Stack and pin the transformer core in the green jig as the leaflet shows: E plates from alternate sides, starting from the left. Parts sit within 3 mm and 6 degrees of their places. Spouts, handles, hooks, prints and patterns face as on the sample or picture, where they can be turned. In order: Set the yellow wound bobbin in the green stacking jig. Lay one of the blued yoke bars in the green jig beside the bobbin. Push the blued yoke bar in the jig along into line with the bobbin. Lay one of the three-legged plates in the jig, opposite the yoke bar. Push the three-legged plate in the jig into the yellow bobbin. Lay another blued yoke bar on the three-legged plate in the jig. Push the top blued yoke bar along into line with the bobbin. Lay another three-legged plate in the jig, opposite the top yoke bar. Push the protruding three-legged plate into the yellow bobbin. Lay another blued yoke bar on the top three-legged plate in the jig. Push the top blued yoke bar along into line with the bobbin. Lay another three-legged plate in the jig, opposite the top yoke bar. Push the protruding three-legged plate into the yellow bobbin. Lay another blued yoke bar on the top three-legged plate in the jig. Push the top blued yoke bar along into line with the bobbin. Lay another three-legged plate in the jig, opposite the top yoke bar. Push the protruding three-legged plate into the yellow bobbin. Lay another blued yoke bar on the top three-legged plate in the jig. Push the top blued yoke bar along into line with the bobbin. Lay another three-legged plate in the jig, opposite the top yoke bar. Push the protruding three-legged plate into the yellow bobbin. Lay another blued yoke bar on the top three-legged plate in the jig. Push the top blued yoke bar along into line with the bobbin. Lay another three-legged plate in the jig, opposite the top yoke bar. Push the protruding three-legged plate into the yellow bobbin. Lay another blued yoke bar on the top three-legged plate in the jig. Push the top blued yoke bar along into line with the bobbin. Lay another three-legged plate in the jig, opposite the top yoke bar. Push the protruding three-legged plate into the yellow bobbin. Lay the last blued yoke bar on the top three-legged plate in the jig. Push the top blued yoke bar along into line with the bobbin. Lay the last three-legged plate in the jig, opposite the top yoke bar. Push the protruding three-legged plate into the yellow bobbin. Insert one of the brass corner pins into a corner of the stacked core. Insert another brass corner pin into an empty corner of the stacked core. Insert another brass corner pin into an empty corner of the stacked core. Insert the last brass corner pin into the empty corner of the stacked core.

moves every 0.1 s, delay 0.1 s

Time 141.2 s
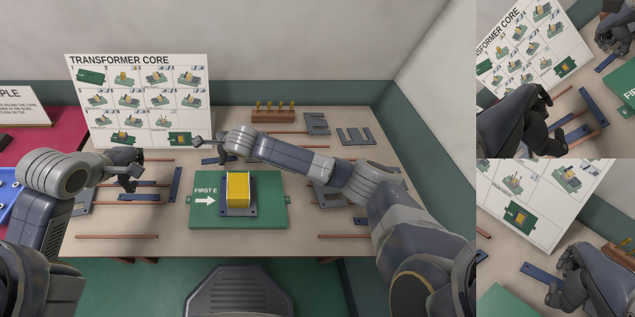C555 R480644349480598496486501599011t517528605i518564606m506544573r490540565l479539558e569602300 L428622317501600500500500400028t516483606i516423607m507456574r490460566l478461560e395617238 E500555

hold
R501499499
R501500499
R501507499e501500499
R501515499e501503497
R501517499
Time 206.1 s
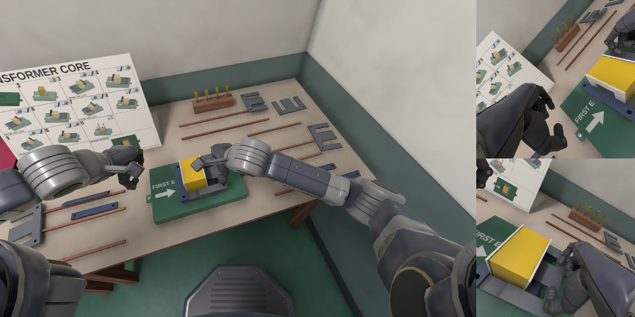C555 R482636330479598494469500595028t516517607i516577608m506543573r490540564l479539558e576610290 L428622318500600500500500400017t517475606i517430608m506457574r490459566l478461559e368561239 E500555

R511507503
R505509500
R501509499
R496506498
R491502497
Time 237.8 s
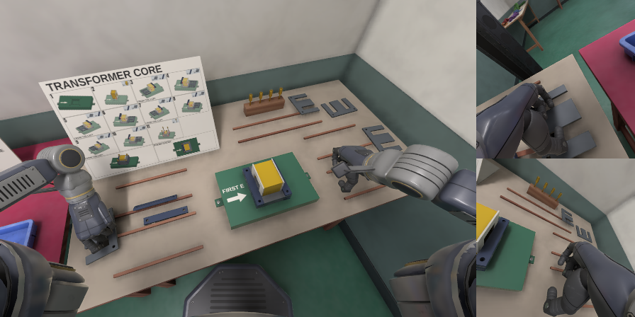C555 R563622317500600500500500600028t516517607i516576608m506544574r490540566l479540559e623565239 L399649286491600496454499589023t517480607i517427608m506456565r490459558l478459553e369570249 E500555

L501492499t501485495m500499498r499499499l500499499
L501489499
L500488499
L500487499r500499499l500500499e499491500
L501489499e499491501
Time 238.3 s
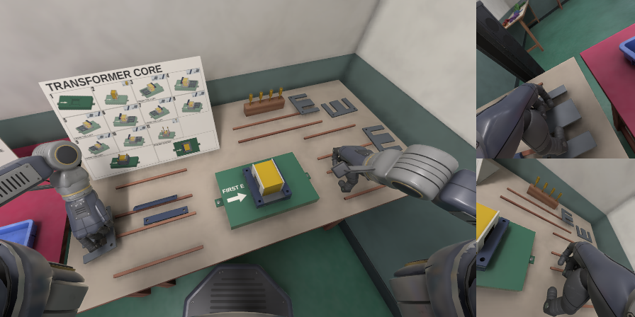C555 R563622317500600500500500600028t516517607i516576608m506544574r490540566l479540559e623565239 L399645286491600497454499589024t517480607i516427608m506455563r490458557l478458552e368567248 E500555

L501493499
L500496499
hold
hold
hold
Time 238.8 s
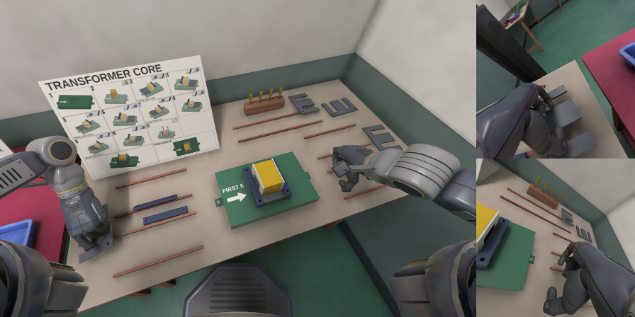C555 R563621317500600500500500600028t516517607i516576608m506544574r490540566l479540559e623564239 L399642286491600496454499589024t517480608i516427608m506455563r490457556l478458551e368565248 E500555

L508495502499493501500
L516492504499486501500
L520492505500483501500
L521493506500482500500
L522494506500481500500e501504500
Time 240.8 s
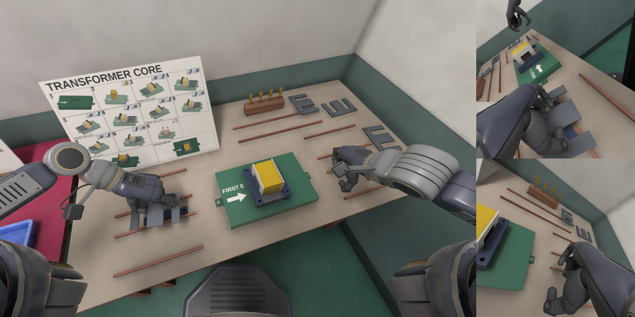C555 R563622317500600500500500600028t516517607i516576608m506544574r490540566l479540559e623565239 L442635299502599484403498478024t517480608i516427608m506455563r490457556l478458551e369573244 E500555

L521497505500481500500
L521497505500481500500
L521497505499481499500
L521497506499481499500
L521497506500481500500
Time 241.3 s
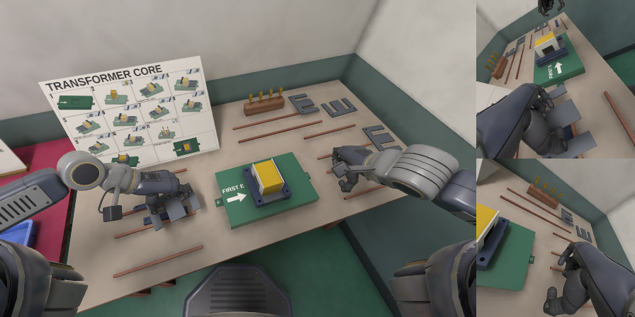C555 R563622317500600500500500600028t516517607i516576608m506544574r490540566l479540559e623565239 L453635302508598484417498445024t517480608i516427608m506455563r490457556l478458551e369571247 E500555

L521497505500481500500
L521497505499480499500t500485494i503515494
L522497505499480499500
L521498505500481499500
L521497506500481499500
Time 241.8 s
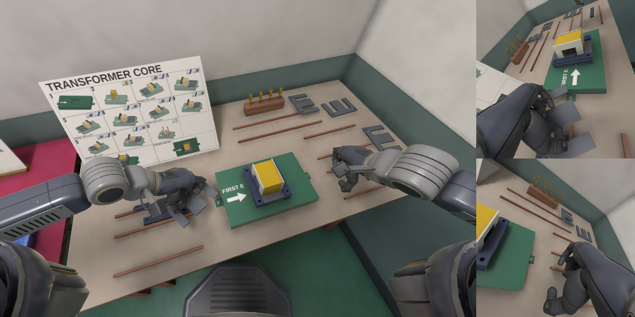C555 R563622317500600500500500600028t516517607i516576608m506544574r490540566l479540559e623565239 L465634305514598487441498419023t516480607i517427608m506455563r490457556l478458551e372580256 E500555

L521497506500480499500
L521497506500480500500
L521498505500480500500
L521498505500481499500
L521498505500481499500
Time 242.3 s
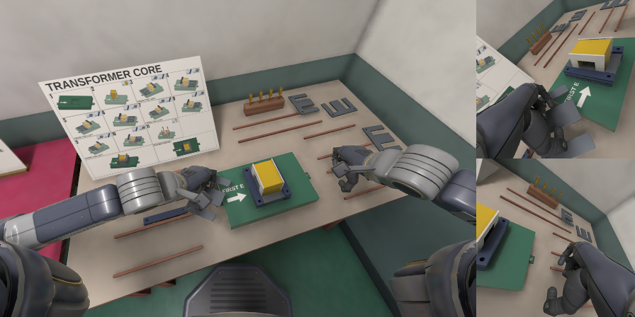C555 R563622317500600500500500600028t516517607i516576608m506544574r490540566l479540559e623565239 L477633309519598492474498404023t516480607i517427608m506455563r490457556l478458551e385600269 E500555

L521499506500481500500
L522499506500481500500
L522499505500481499500
L522499505500481499500e543516523
L521500505500482499500e543511522
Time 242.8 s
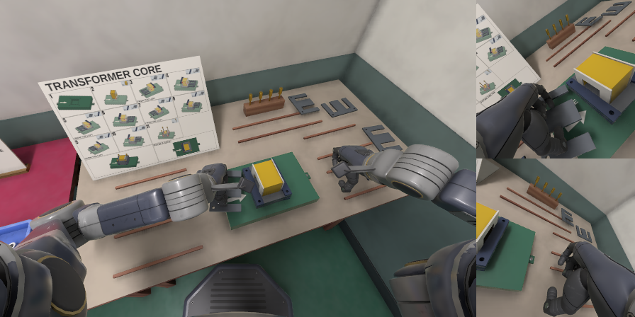C555 R563622317500600500500500600028t516517607i516576608m506544574r490540566l479540559e622565238 L489633313522598499510497401023t516479607i517427609m506455563r490457556l478458551e408613282 E500555

L521501505501483499500e540509517
L519503504501485499500e535506512
L511501502500492500500e521503507
L503499500500498500500e507501503
Le500500501
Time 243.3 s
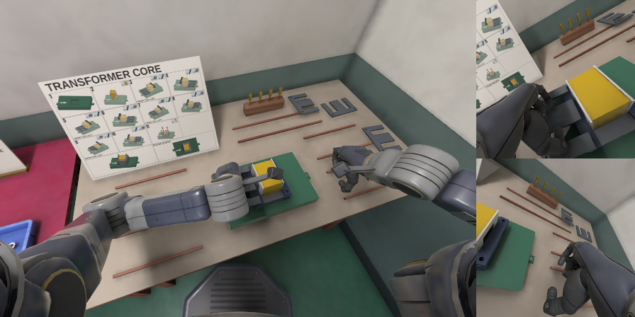C555 R563622317500600500500500600028t516517607i516576608m506544574r490540566l479540559e622564238 L497634315522597504530497405023t516479607i517427609m506455563r490457556l478458551e422616288 E500555

hold
L499499499
hold
L500500499501499500500
L501501498501496499500
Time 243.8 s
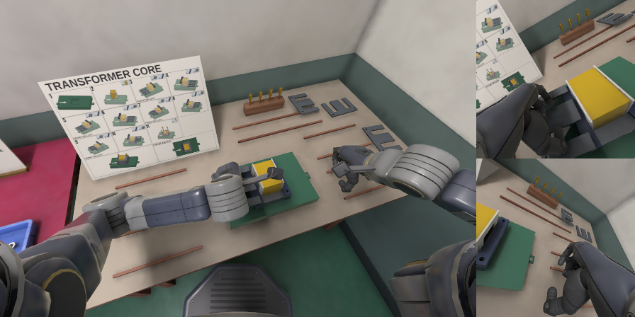C555 R563622317500600500500500600028t516517607i516576608m506544574r490540566l479540559e622564238 L497635315522597505531498405023t516479607i517427609m506455563r490457556l478458551e422616288 E500555

L502502498501496498500
L502500499
L502499500
L502498500
L502498500t502485494
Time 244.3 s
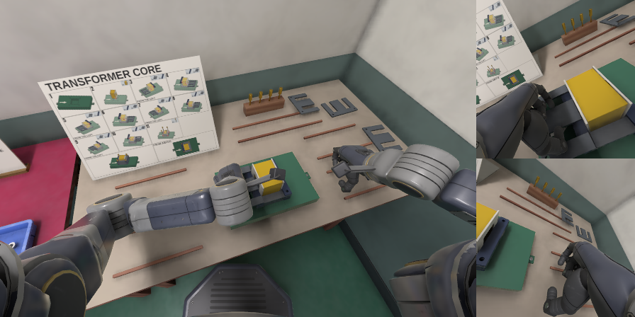C555 R563622317500600500500500600028t516517607i516576608m506544574r490540566l479540559e622564238 L499635315524597507534498406023t516479607i517427609m506455563r490457556l478458551e424617287 E500555

L502498500
L502499501
L503499501
L505498501
L505498500
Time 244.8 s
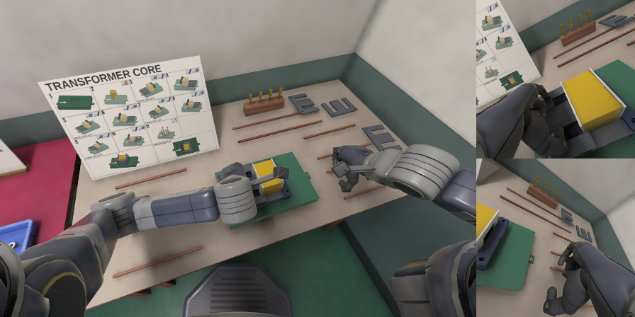C555 R563622317500600500500500600028t516517607i516576608m506544574r490540566l479540559e622564238 L501635316523597507534498406023t517479607i517427609m506455563r490457556l478458551e426617289 E500555

L504498500
L504499501
L504499501
L505498501
L505498501
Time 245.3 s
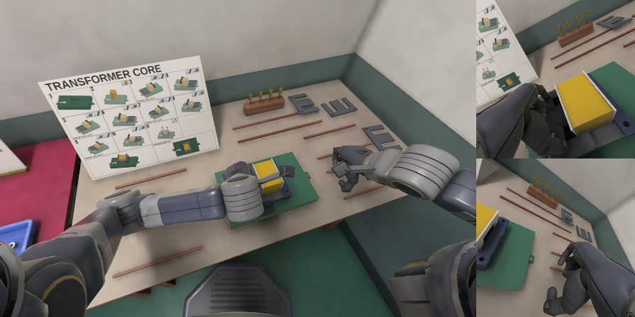C555 R563622317500600500500500600028t516517607i516576608m506544574r490540566l479540559e622564238 L504635317524597507534498406023t517479607i517427609m506455563r490457556l478458551e429616290 E500555

L504499501
L503500500
L501500500
hold
hold
L499501499t501489497i501511496
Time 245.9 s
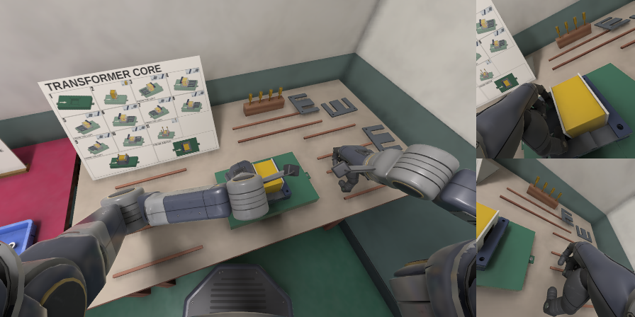C555 R563622317500600500500500600028t516517607i516576608m506544574r490540566l479540559e622564239 L505636318524597507534499406024t517480607i517427608m506455563r490457556l478458551e431616291 E500555

Lt500497499i500503499
Lt500501500i500499500
L499500499t500503500i500497500
Lt499504500i500496500
L500498499m500501502r500501501l500501501
L500495499t500501500i499498500m500501505r500501504
L497493499m500502507l501502505e500495505
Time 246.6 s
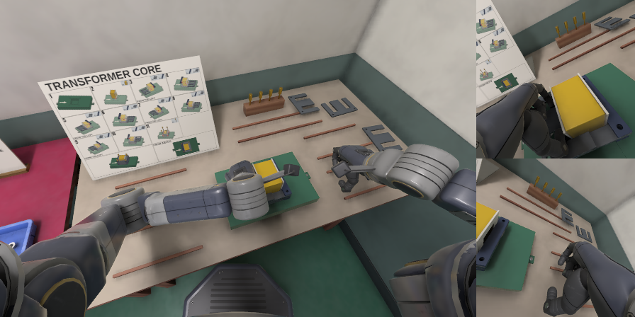C555 R563622317500600500500500600028t516517607i516576608m506544574r490540566l479540559e622564239 L506635317524597507534498406029t516484607i517423608m506456565r490458558l478459552e431616291 E500555

L488495496500502502500t500499499i499500499m500501507r500501507l501501504
L478499492500504504500m500500506
L474501491500503503500r500501504l501501503
L475501491r500500502
L481504493l501501502
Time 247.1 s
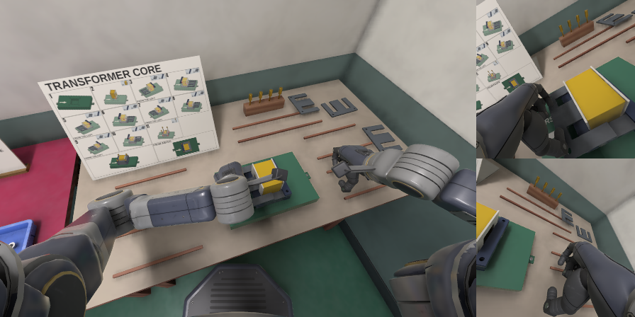C555 R563622317500600500500500600028t516517607i516576608m506544574r490540566l479540559e622564239 L496634314520598506530499405028t516483606i516423607m506456574r490460565l479461557e422616287 E500555

L488507495r500500501l500500502e486500492
L495509498
L500509500
L505506501
L509502502
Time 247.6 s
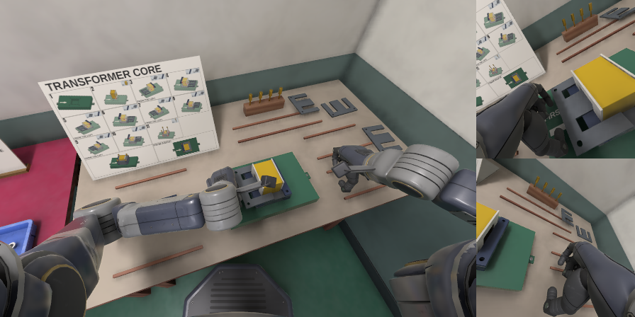C555 R563622317500600500500500600028t516517607i516576608m506544574r490540566l479540559e622565239 L494639314520598506530499405028t516483606i516423607m506456574r490460566l479461559e419617284 E500555

L512500503
L514500504
L514499504
L512499503
L508500502
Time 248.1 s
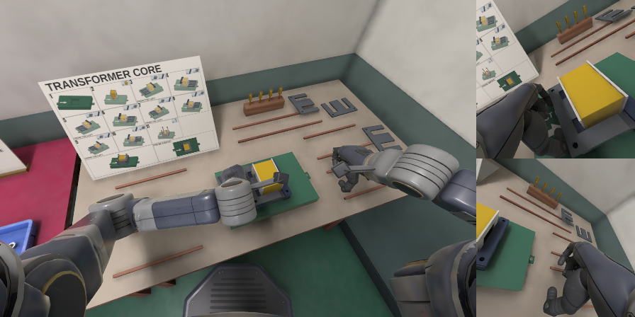C555 R563622317500600500500500600028t516517607i516576608m506544574r490540566l479540559e622565239 L501639316520598506531499405028t516482606i516423607m506456574r490460566l479461559e426617288 E500555

L505500501i500501501
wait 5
Li500500499
hold
hold
L489498497t501495500i501505500
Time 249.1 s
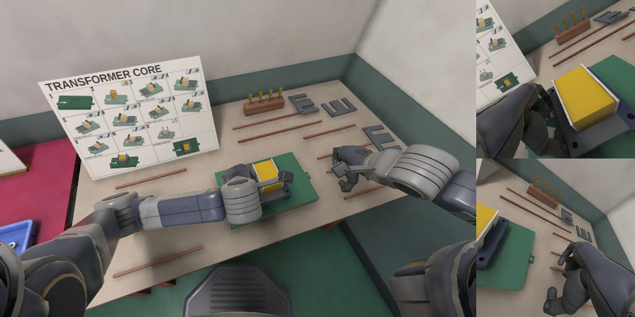C555 R563622317500600500500500600028t516517607i516576608m506544574r490540566l479540559e622565239 L502639316520598506530499405027t516482606i516424607m506456574r490460566l479461559e427617288 E500555

L477496494499500501500e481499493
L464496492497500502500i501505500e471499488
L455497490496500502500e463499480
L450498489496499502500t500499500e457497474
L448499489496499502500t500501500e454492470
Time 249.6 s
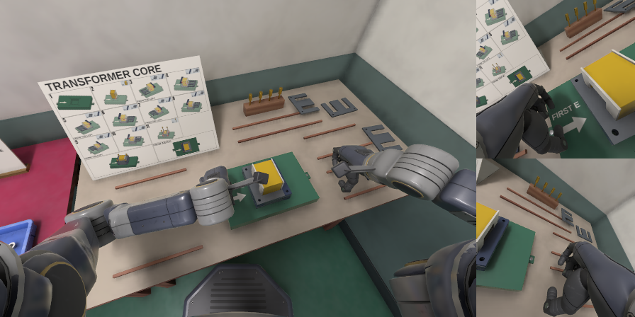C555 R563622317500600500500500600028t516517607i516576608m506544574r490540566l479540559e622565238 L483637312517598501531496405019t517477606i517430607m506456574r490460566l479461559e410616279 E500555

L447500489495500503500t500498499i500505499m500500499r500500499e453486467
L446500489495500503500t500499500i499500500m500500501r500501500e453481463
L446501489495499503500t500496499i500503499m500500499r500500499e454476458
L447502489495499503500t500500501i499498501m500500501r500500501
L447502489495500503500i500498501
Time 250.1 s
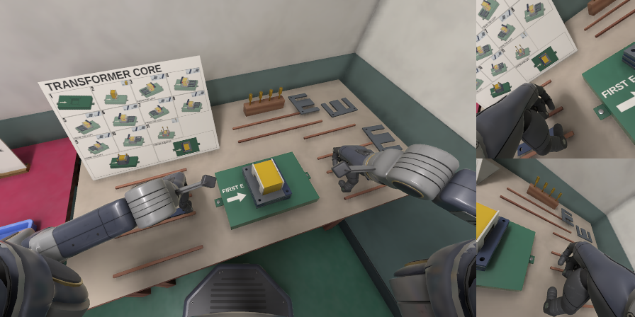C555 R563622317500600500500500600028t516517607i516576608m506544574r490540566l479540559e623565239 L454638306513599493532489406015t517475606i517432607m506456573r490460566l479461559e385605258 E500555

L447503489495500502500
L447503489495499502500t500501500i500499500
L448504489495499503500
L452505490496499503500e489461458
L458505492496500502500e488454471
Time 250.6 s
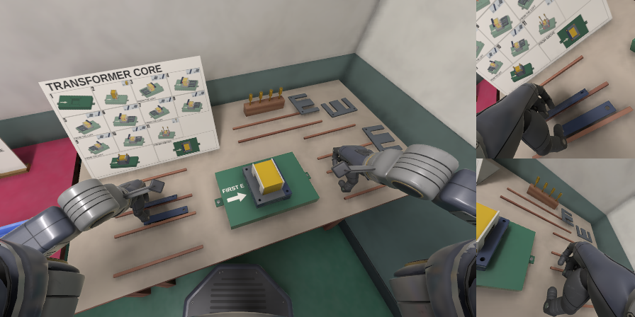C555 R563622317500600500500500600028t516517607i516576608m506544574r490540566l479540559e623565239 L426640301508598484533482407018t517476606i517430608m506456574r490460567l479461559e374586229 E500555

L468507493497500501500e491457484
L477507495498499501500e494467494
L488504497e497483498
L496501499
hold
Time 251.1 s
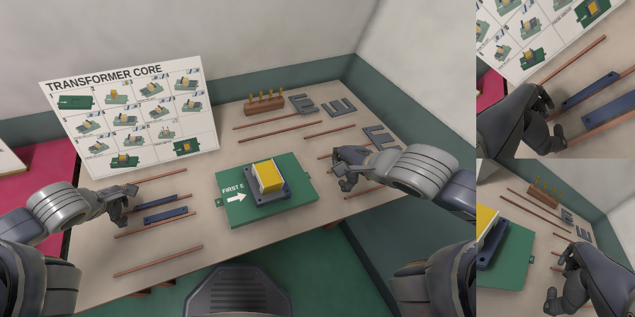C555 R563622318500600500500500600028t516517607i516576608m506544574r490540566l479540559e623565239 L415643299507598480534479408018t517476606i517430608m506456574r490460567l479461559e371572224 E500555

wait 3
L501499499
hold
L501500500
hold
hold
L500499499
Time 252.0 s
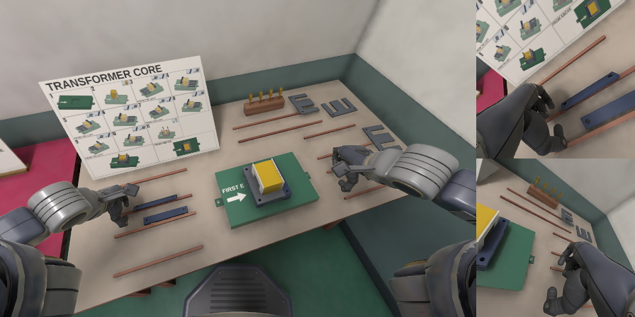C555 R563622317500600500500500600028t516517607i516576608m506544574r490540566l479540559e623565239 L416643299507598480534479408018t517476606i517430608m506456574r490460567l479461559e371572225 E500555

L500503499e499497503
L500510499500501500500e497493506
L499514499e498495508
L500514499e499502503
L502510500
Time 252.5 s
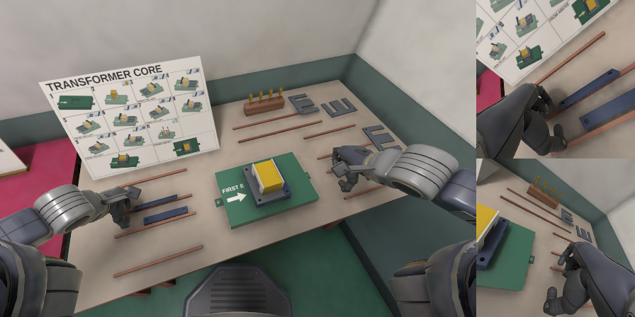C555 R563622317500600500500500600028t516517607i516576608m506544574r490540566l479540559e623565239 L416648299507598480533479408018t517476606i517430608m506456574r490460567l479461559e370571227 E500555

L504504501
L508500501
L513499503
L519499505
L522499506
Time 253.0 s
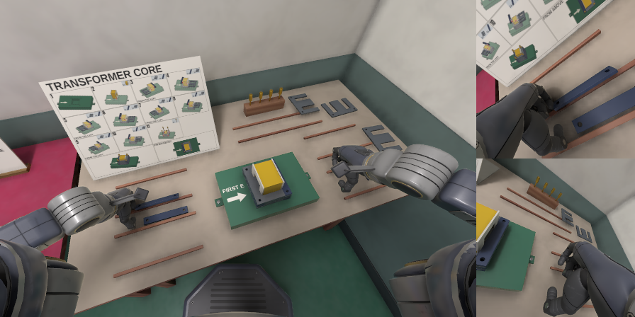C555 R563622318500600500500500600028t516517607i516576608m506544574r490540566l479540559e623565239 L420650300507598480533479408018t517476606i517430608m506456574r490460567l479461559e370577233 E500555

L523499506
L524500506
L524500507
L524500507e507517530
L524500507e508516530
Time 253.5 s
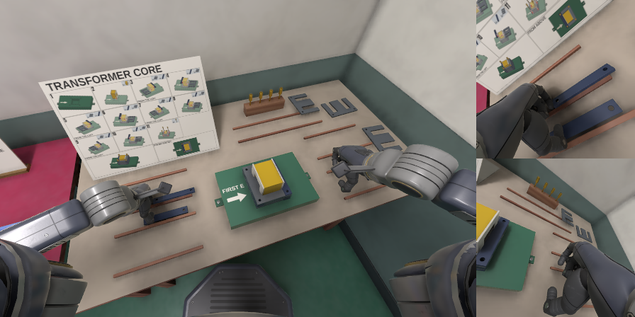C555 R563622317500600500500500600028t516517607i516576608m506544574r490540566l479540559e623565239 L433650304507598480533479408018t517476606i517430608m506456574r490460567l479461559e373587247 E500555

L524500507e510516529
L522499506
L518499505
L514500504
L511500502
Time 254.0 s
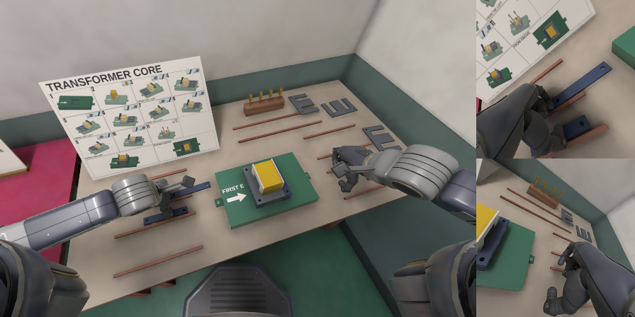C555 R563622317500600500500500600028t516517607i516576608m506544574r490540566l479540559e623565239 L444650308507598480533479408018t517476606i517430608m506456574r490460567l479461559e378594260 E500555

L507499501
L503498500
L500495500
L500489499
L500488499
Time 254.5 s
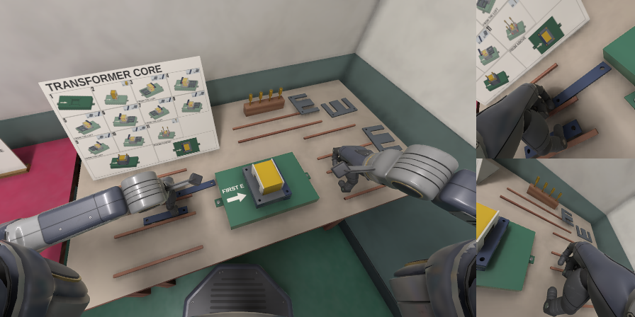C555 R563622317500600500500500600028t516517607i516576608m506544574r490540566l479540559e623565239 L447648308507598480533479408018t517476606i517430608m506456574r490460567l479461559e380595262 E500555

hold
L499498499
hold
hold
hold
L508497506505499498500
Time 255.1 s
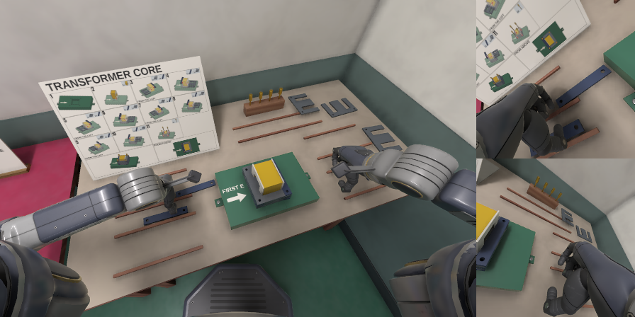C555 R563622317500600500500500600028t516517607i516576608m506544574r490540566l479540559e623565239 L447646308507598480533479408018t517476606i517430608m506456574r490460567l479461559e380595263 E500555

L516494514509499495500
L523493519512498494500e508511510
L525495521514498493500e511512510
L522499519513498494500e511513506
L516501514510498495500e509511503
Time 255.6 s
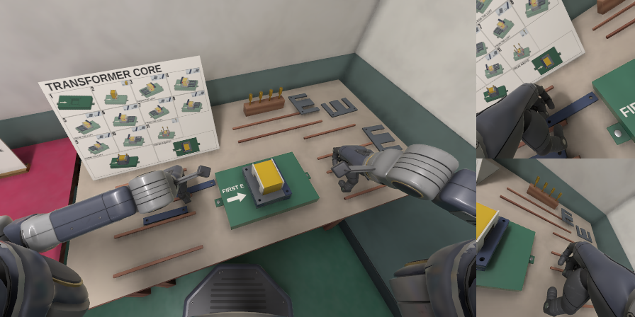C555 R563622317500600500500500600028t516517607i516576608m506544574r490540566l479540559e622565239 L458643319517598501535495406018t517476606i517430608m506456574r490460567l479461559e385601267 E500555

L509501507506499497500
hold
L500500499
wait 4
L498500499
hold
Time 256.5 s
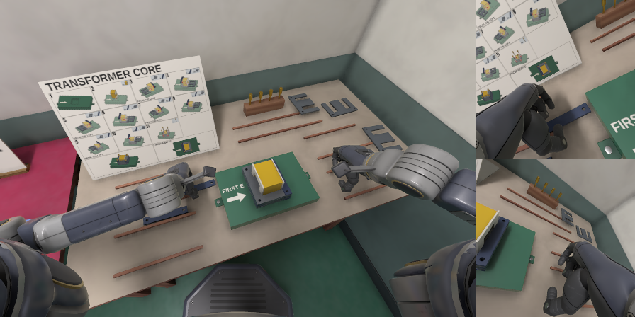C555 R563622317500600500500500600028t516517607i516576608m506544574r490540566l479540559e623564239 L461643321520598507535499406018t517476606i517430608m506456574r490460567l479461559e386602267 E500555

hold
hold
L500507500
L500515500
L500517499
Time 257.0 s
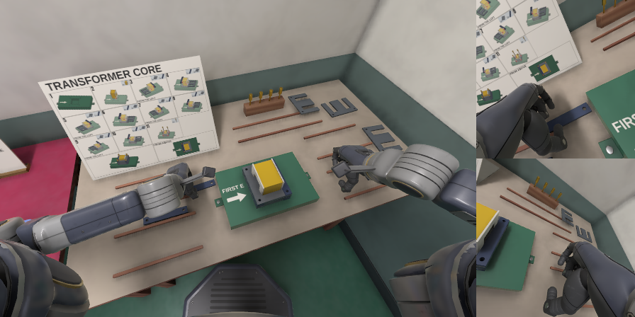C555 R563622317500600500500500600028t516517607i516576608m506544574r490540566l479540559e623564239 L461646321520598506535499406018t517476606i517430608m506456574r490460567l479461559e386603266 E500555

L500515499
L500508499
hold
L500500499
hold
Lt501496500i501504500
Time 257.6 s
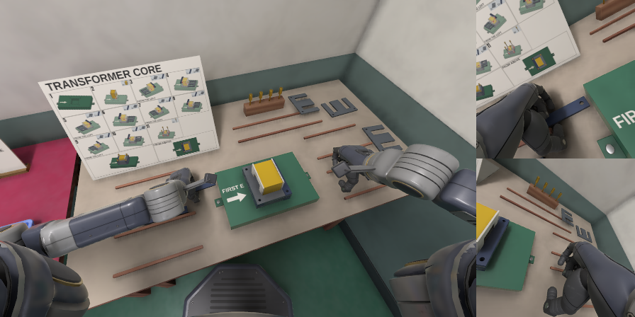C555 R563622317500600500500500600028t516517607i516576608m506544574r490540566l479540559e623564239 L461651321520598507535499406018t517476606i517430608m506456574r490460567l479461559e386604265 E500555

Lt501495500i501505500
Li500505500
Li500505500
Li500505500
Lt500498500i501505500
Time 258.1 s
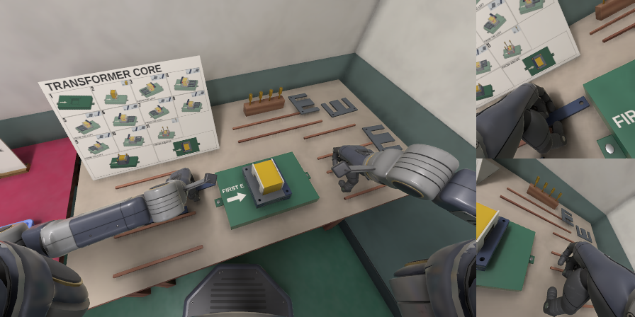C555 R563622317500600500500500600028t516517607i516576608m506544574r490540566l479540559e623564239 L461651321520598506535499406010t518471606i518437608m506456574r490460567l479461559e386604265 E500555

Lt500501500i500501500
Lt500498499i501502499m500500499r500500499
Lt500495498i501504498m500500497r500500497l501499498
Lt500494497i501506497
Lm500500497r500500497l501500497
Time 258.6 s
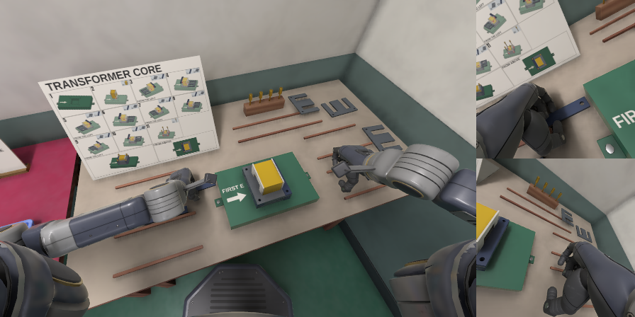C555 R563622317500600500500500600028t516517607i516576608m506544574r490540566l479540559e623564239 L461651321520598506535499406008t518470606i518438608m506456572r490460564l479461558e386604265 E500555

Lt500493497i501508496m500500497r500500497l500500498
Lm500500497r500500497l500500498
Lm500500497r500500497l500500498
hold
L499498499m500500497r500499497l500499498
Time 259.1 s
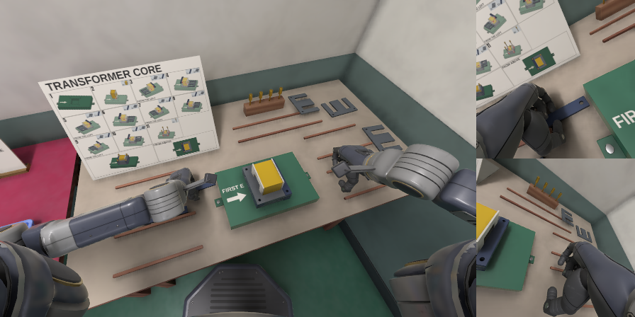C555 R563622317500600500500500600028t516517607i516576608m506544574r490540566l479540559e623564239 L461651321520598506535499406008t518470606i518438608m507456568r490460560l479461554e386604265 E500555

L499496499
L500492500m500500497r500499497l500499498
L500489499
L500489499
L500489499m500499498r499499499l500499499e499496505
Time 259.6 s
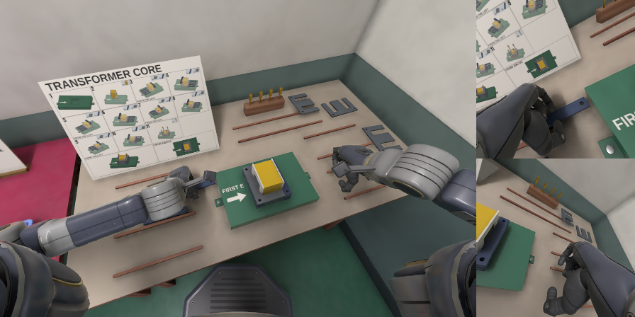C555 R563622317500600500500500600028t516517607i516576608m506544574r490540566l479540559e623564239 L461647321520598506535499406008t518470607i518438608m507456564r490459557l478459552e386603265 E500555

L500491499
L500494499
L500497499r500498499
L499498499
hold
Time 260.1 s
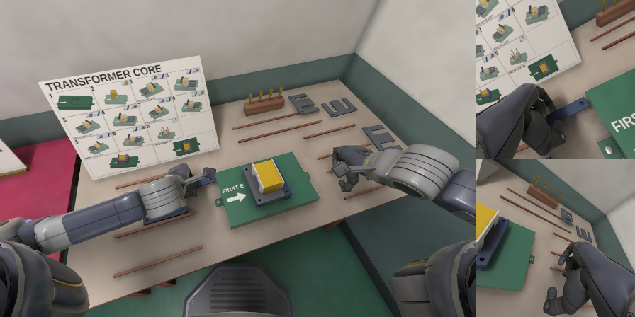C555 R563622317500600500500500600028t516517607i516576608m506544574r490540566l479540559e623564239 L461644321520598506535499406008t518470607i518438608m507455562r490457556l478458551e386602267 E500555

hold
L504490500500505500500
L508482502500510500500
L511481503500514500500
L513485503500517500500
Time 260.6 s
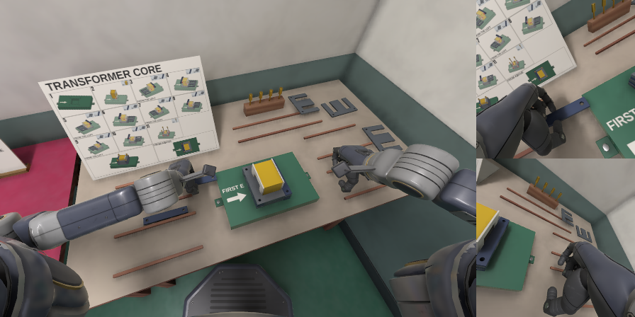C555 R563622317500600500500500600028t516517607i516576608m506544574r490540566l479540559e623564239 L464639322520598504523499403008t518470607i518438608m507455562r490457556l478458551e385599269 E500555

L514488503500519499500e493482509
L514490503501519499500e493481509
L514492503501519499500e495483508
L514493503500519499500e498484509
L514493504500518499500e498483511
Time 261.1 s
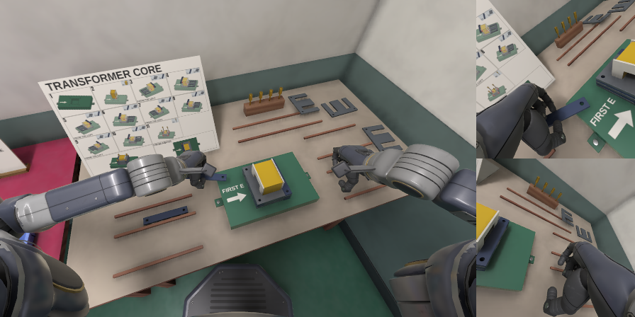C555 R563622317500600500500500600028t516517607i516576608m506544574r490540566l479540559e623565239 L472634324521598496487499401008t518470607i518438608m507455562r490457556l478458551e382590275 E500555

L515494503500518499500
L515495503500519499500
L514495503501519500500
L514495503501518500500
L515496503500518499500
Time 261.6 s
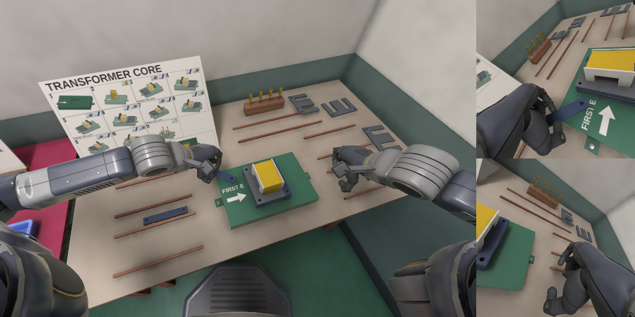C555 R563622317500600500500500600028t516517607i516576608m506544574r490540566l479540559e623565238 L480632326519598489454499411008t518470607i518438608m507455562r490457556l478458551e383581282 E500555

L515496503500519499500e506484516
L515497503500519499500e508484517
L515497503500519499500
L515497503500518499500
L515498503500518500500
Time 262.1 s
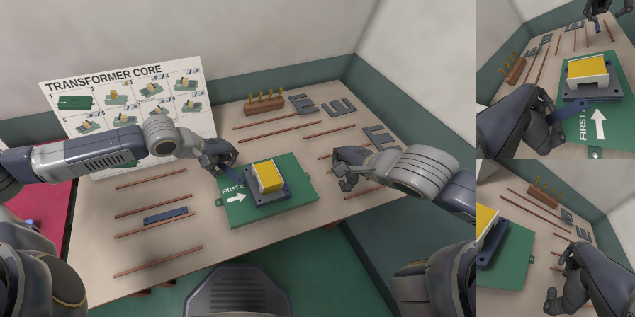C555 R563622317500600500500500600028t516517607i516576608m506544574r490540566l479540559e622565238 L488631328515597483426500433008t518470607i518438608m507455562r490457556l478458551e387575291 E500555

L516499503500519500500
L516499502500519499500
L516500502500518499500
L516503501500517500500
L515504501500515500500
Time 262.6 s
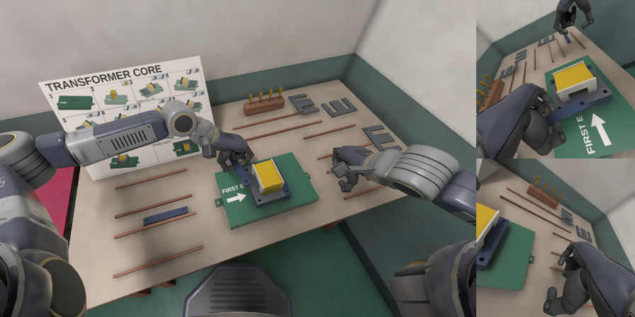C555 R563622317500600500500500600028t516517607i516576608m506544574r490540566l479540559e622565238 L497631329509597478408500462008t518470607i518438608m507455562r490457556l478458551e397578299 E500555

L509502500
L502500499500502500500e503499503
Le500497501
hold
L499500500
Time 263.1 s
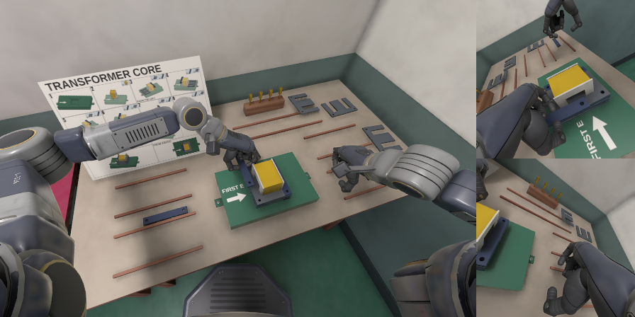C555 R563622317500600500500500600028t516517607i516576608m506544574r490540566l479540559e622564238 L499632329507597477405500469008t518470607i518438608m507455562r490457556l478458551e400578301 E500555

L502505501499502501500
L506508502497503503500
L506507502497502502500
L503504501
L500502499
